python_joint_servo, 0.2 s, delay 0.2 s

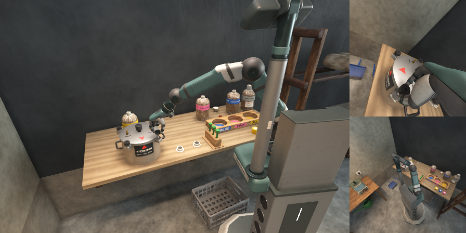R joints -70 25 94 24 0, 256 589 198, 0 0 -100, 34 94 0, 15, tips 15 26 124, 15 66 125, 6 45 63. Torso joints 570. Base. Camera -665 557 762, 88 -6 -46, -9 -99 -4
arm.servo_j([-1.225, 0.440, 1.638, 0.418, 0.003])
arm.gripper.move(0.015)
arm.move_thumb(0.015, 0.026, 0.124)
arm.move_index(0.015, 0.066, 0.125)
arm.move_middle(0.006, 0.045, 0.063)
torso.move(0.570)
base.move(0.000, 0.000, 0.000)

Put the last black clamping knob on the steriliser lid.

arm.servo_j([-1.226, 0.447, 1.652, 0.397, 0.004])
arm.gripper.move(0.000)
arm.move_thumb(0.016, 0.038, 0.121)
arm.move_index(0.016, 0.054, 0.122)
